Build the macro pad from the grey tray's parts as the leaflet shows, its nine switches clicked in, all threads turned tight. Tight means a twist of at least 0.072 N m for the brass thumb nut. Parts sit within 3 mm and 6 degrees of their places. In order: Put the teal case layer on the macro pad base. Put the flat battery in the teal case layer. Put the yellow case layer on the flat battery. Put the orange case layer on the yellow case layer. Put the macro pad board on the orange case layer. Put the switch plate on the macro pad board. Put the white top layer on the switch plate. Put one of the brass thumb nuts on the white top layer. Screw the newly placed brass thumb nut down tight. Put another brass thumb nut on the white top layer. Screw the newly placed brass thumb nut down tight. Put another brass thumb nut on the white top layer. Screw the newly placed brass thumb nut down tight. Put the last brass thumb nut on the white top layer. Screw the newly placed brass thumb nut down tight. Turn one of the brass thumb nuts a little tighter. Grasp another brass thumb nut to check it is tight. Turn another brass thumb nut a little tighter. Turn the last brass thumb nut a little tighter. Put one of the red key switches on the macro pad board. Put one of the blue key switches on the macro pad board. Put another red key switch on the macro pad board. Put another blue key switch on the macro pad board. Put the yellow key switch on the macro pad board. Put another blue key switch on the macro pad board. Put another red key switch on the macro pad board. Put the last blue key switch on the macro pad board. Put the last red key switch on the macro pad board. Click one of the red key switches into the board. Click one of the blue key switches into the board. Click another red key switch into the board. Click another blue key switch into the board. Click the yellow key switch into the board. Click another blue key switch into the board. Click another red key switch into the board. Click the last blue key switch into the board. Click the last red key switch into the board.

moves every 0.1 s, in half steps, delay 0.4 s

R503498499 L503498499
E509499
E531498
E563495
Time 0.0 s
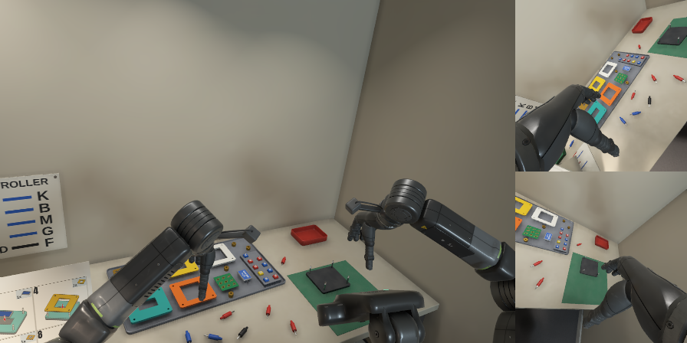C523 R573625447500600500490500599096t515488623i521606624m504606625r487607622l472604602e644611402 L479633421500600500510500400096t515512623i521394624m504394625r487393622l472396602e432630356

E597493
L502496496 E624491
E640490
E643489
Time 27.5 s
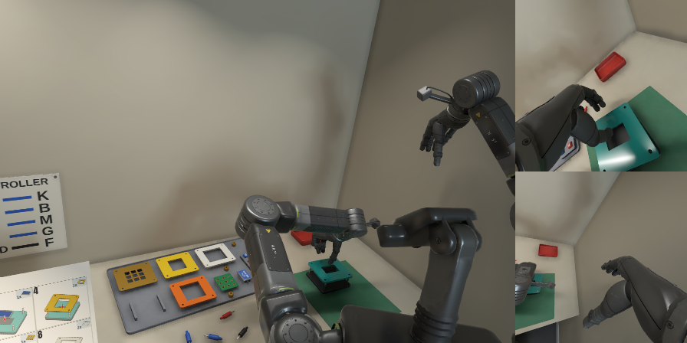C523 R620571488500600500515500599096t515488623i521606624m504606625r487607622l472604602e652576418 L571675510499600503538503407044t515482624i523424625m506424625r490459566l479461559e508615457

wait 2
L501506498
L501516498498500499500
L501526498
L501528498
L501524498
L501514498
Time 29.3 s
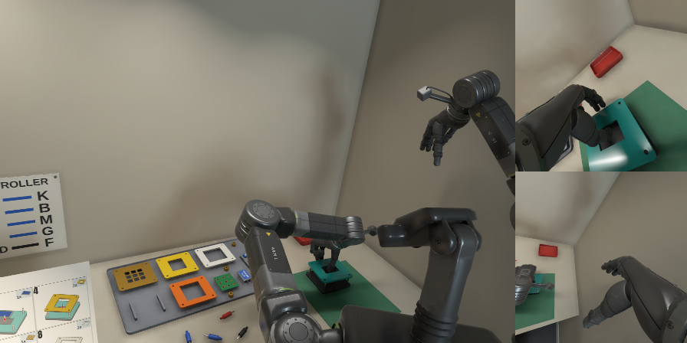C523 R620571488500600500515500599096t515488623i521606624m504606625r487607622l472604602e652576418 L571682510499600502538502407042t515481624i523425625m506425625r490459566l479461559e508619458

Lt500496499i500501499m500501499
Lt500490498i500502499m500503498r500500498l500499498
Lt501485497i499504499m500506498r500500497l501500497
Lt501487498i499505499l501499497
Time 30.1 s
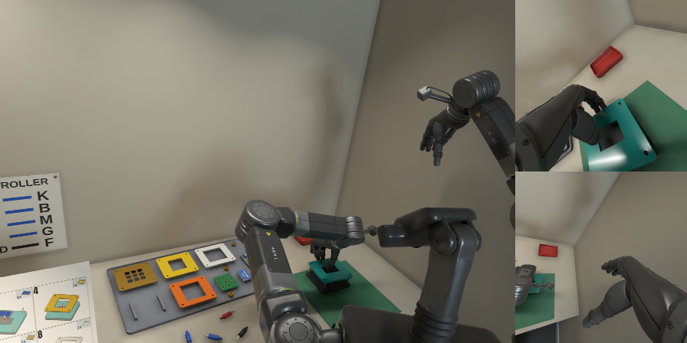C523 R620571488500600500515500599096t515488623i521606624m504606625r487607622l472604602e652576418 L571682510499600502538502407031t515477624i524431625m506431625r490459564l479461558e508619458

hold
Lr500499497l500499498
L501494498
L501490498
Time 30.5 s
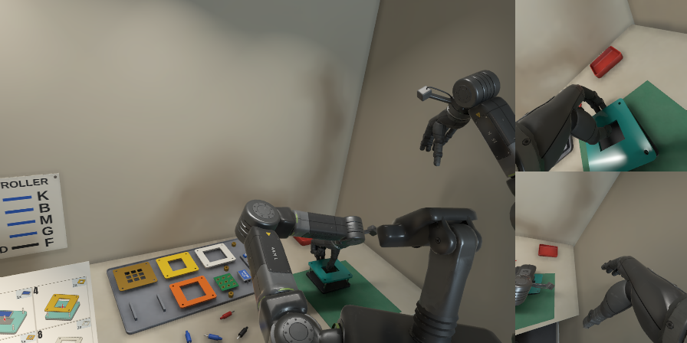C523 R620571488500600500515500599096t515488623i521606624m504606625r487607622l472604602e652576418 L571682510499600502538502407031t515477624i523431625m506431625r490460561l479460554e508619458

L501482498r500499498l500499499
L499476497
L499472497
L501470498
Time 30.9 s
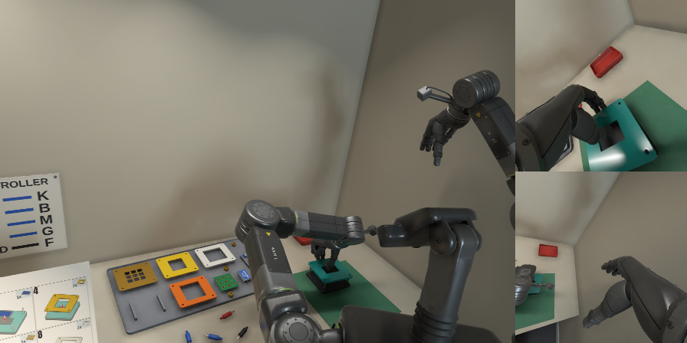C523 R620571488500600500515500599096t515488623i521606624m504606625r487607622l472604602e652576418 L571681510499600502538502407031t515477624i523431625m506432625r490459558l478459552e508619458

L501474498500498500500
L501482496
L499494496500494500500e504492499
L497504495500492500500
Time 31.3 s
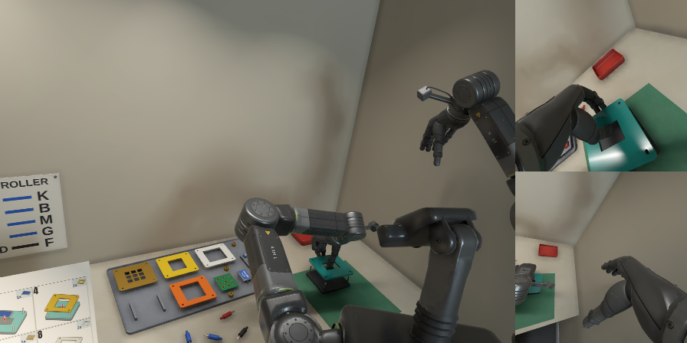C523 R620571488500600500515500599096t515488623i521606624m504606625r487607622l472604602e652576418 L571677510499600502538502407031t515477624i523431625m506432625r490458556l478458551e508617457

L497508495502492501500
L497506495
L499504496500498500500
hold
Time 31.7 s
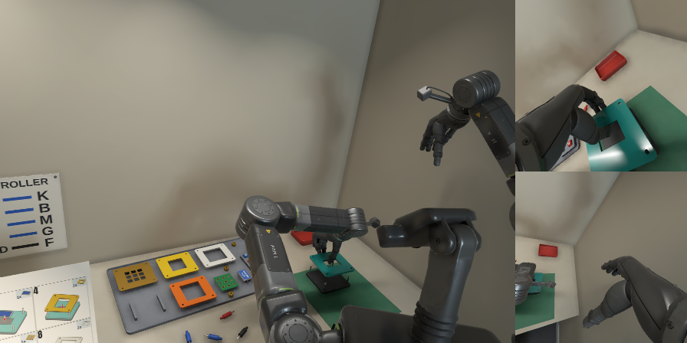C523 R620571488500600500515500599096t515488623i521606624m504606625r487607622l472604602e652576418 L571675510499600502540502408031t515477624i523431625m506432625r490458556l478458551e508615457

hold
hold
hold
hold
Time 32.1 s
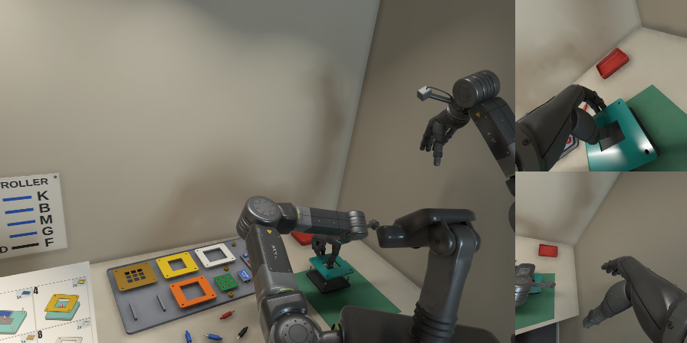C523 R620571488500600500515500599096t515488623i521606624m504606625r487607622l472604602e652577418 L571677509499600502543502410031t515477624i523431625m506432625r490458556l478458551e508616457

Lt500488497m500505498r499499500
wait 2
L501502498
L500510500498502499500
L498518499
L498522499497502497500
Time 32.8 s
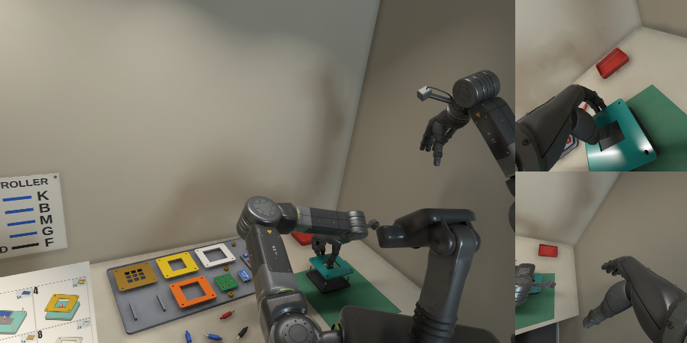C523 R620571488500600500515500599096t515488623i521606624m504606625r487607622l472604602e652577418 L571677509499600502543502410031t515477624i523431625m506431625r490457556l478458551e509616457

L499520497
L501516498
L501516498
L501520498
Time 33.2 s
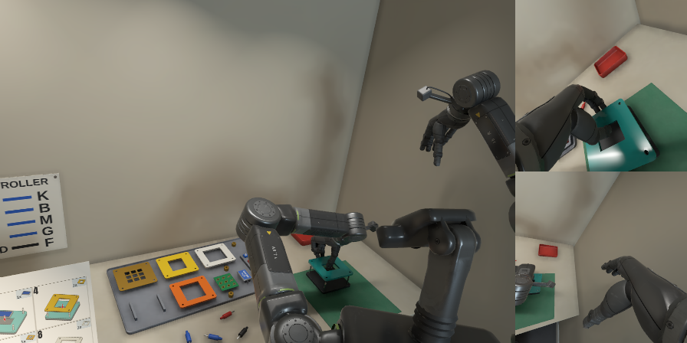C523 R620571488500600500515500599096t515488623i521606624m504606625r487607622l472604602e652577418 L571679510499600501542501409031t515477624i523431625m506431625r490457556l478458551e508617458

L501524498502500501500
L501522498506500502500
L501516496507500504500
L501506496507500504500
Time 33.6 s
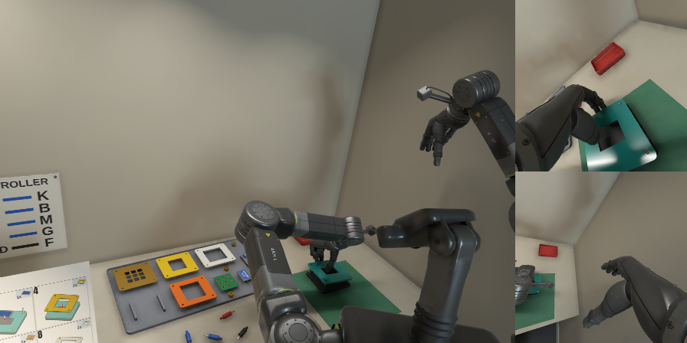C523 R620571488500600500515500599096t515488623i521606624m504606625r487607622l472604602e652577418 L571684510501600500542500409031t515477624i523431625m506432624r490457556l478458551e508620458

hold
hold
hold
Lt500494499i500503499m500503500
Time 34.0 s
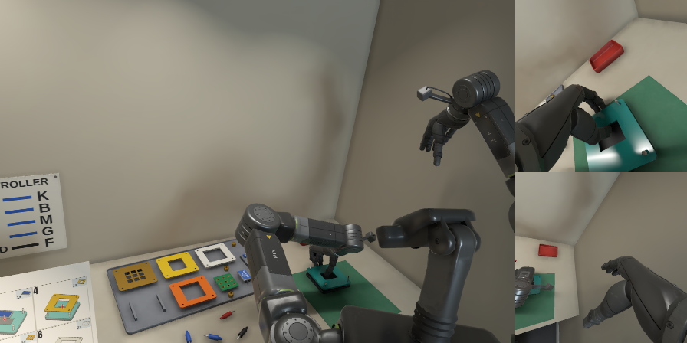C523 R620571488500600500515500599096t515488623i521606624m504606625r487607622l472604602e652577418 L571688510499600503542504409031t515477624i523431625m506431624r490457556l478458551e508622459

L501502498t500499500i500500501m500501500
Lt500501500i500499500m500499500
Lt500502500i500499500m500498500
Lt500503500i500498499m500498499
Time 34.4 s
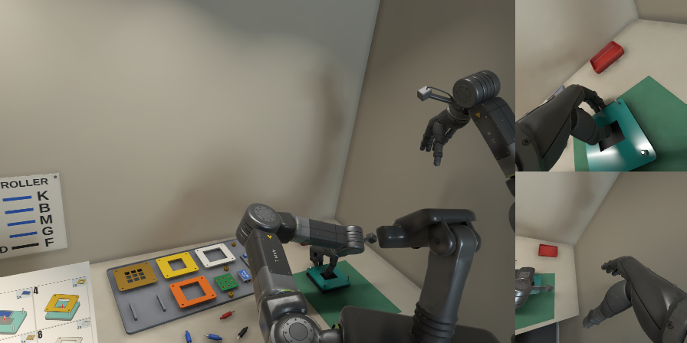C523 R620571488500600500515500599096t515488623i521606624m504606625r487607622l472604602e652577418 L571688510498600505542505409031t515477624i523431625m506431625r490457556l478458551e509622459

Lt500504500i500497500m500497500
Lt500506500i500494500m500495500r500501502l501502502
Lt500507501r500502506l501503503
Lt501507501r500501505l500502505
Lt501507501
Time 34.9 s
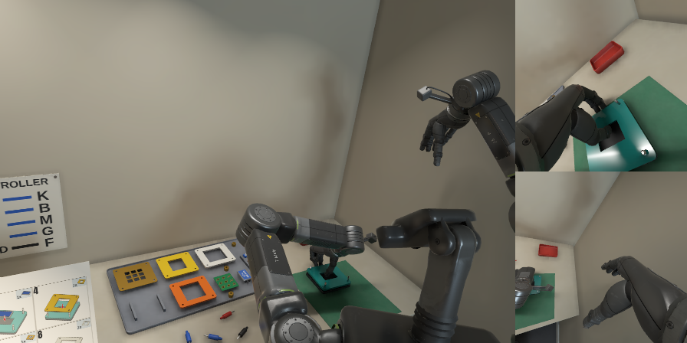C523 R620571488500600500515500599096t515488623i521606624m504606625r487607622l472604602e652577418 L571688510498600505542505409034t515478624i523429626m506429625r490457556l478458551e509622459

L499500496t501507501r500500502l500500502
L499496497r500500502l501500502e503492499
L499486497r500500502
L501470498498500499500m500499500r500500502l501500502
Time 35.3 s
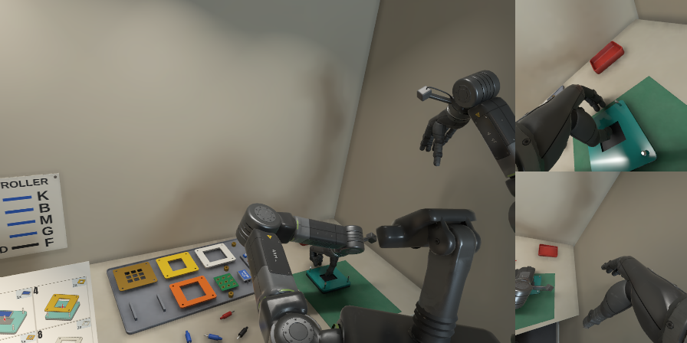C523 R620571488500600500515500599096t515488623i521606624m504606625r487607622l472604602e652577418 L571688510498600505542505409042t515481624i523424626m506424625r490459561l478461554e509622459

L501456498496500499500t499497500r500500502
L500452500492500498500t499496500l500500502
L500464500492500498500t499496500r500501501
L501480498
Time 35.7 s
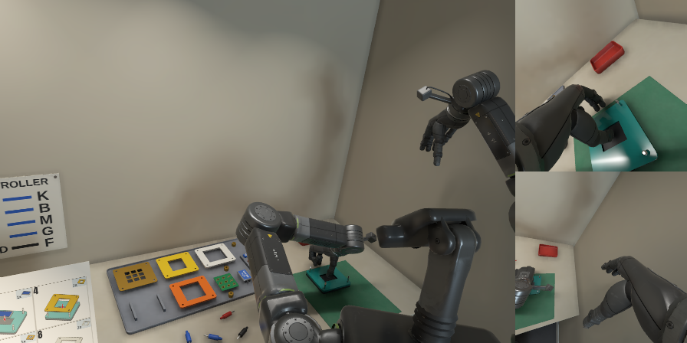C523 R620571488500600500515500599096t515488623i521606624m504606625r487607622l472604602e652576418 L571687510498600504542505409048t516487625i523423626m506424625r490459563l479461557e509620459

Lr500501501
hold
hold
hold
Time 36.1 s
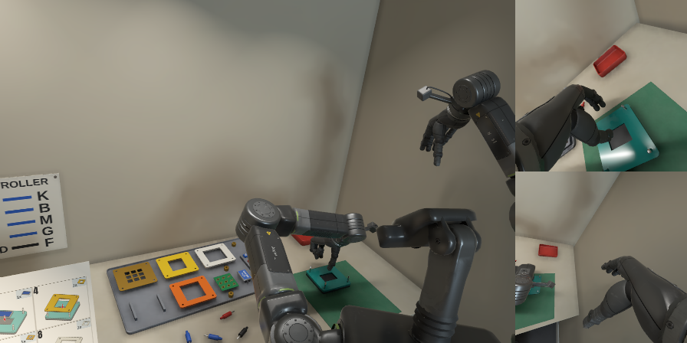C523 R620571488500600500515500599096t515488623i521606624m504606625r487607622l472604602e652576418 L571679510500600500542500409046t515484625i523423626m506423625r490459565l478461559e508617458

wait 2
Li500499500m500501500
Lt500506501i498491502m499510497
Lt500517501i495481501m499525480
Lt500524499i494476499m500531460
Lt501522497i494481496m501519461
Lm501508475
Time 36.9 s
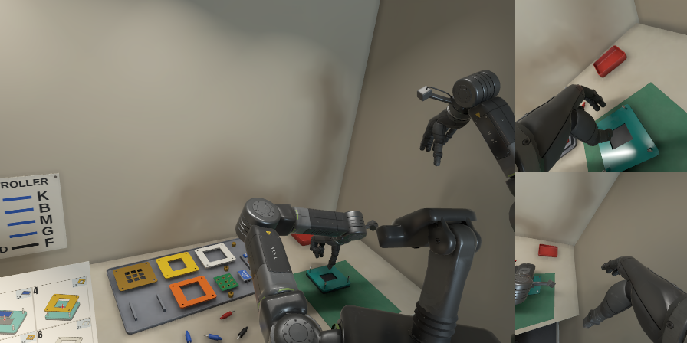C523 R620571488500600500515500599096t515488623i521606624m504606625r487607622l472604602e652576418 L571678510500600500542500409046t515484625i523423626m506424625r490460566l478461560e508617458

Lm501501488
Lm500501494
Lm500500496
L494496498500504500500t500496501i500512502
